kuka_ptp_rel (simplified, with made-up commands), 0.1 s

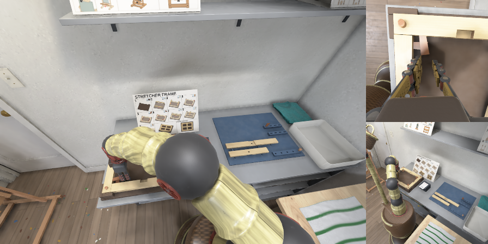R joints -55 5 46 79 8 44 -54, 343 498 867, -4 12 -99, 97 24 -1, 26. Torso joints 126. Base. Camera 53 196 1615, 66 -1 -75, -1 -100 0

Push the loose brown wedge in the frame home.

PTP_REL {A1 -0.28, A2 1.94, A3 -1.04, A4 -1.63, A5 -1.87, A6 2.63, A7 3.32}
